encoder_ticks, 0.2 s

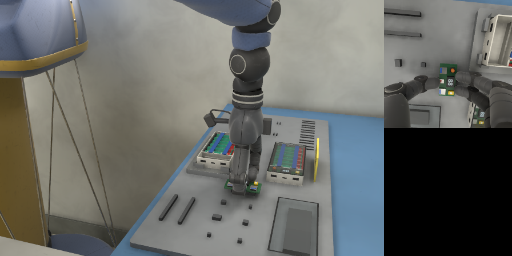R joints 94 49 -114 106 -69 -3 62, 715 -323 28, 0 0 -100, 11 99 0, 28, tips 0 -27 159, 15 24 160, -15 24 160. Torso joints 729. Base. Camera 739 -1048 433, -17 92 -36, 98 18 0
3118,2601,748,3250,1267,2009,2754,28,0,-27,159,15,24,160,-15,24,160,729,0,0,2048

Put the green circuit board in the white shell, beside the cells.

3145,2601,749,3273,1250,2023,2776,14,0,-22,156,15,19,158,-15,19,158,723,0,0,2048
